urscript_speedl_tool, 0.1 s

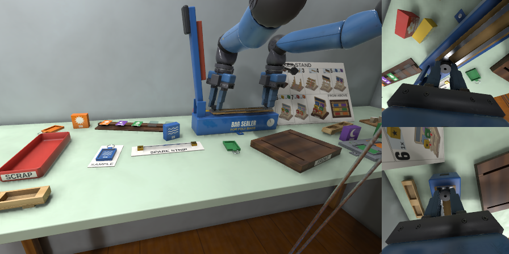R 328 193 785, 0 100 0, 34 1 -94, 25. L 101 192 728, -15 99 -5, 76 8 -64, 26. Base. Camera 299, 1 37 93, 100 -3 0

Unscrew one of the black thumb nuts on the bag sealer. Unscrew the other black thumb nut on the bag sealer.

speedl(in_tool([-0.003, -0.002, 0.000, 0.00, 0.00, -0.45]), a=5) # right
rq_move(152) # right
speedl(in_tool([0.000, 0.000, 0.000, 0.00, -0.03, -0.47]), a=5) # left
rq_move(151) # left
set_base([0.000, 0.000, 0.00])
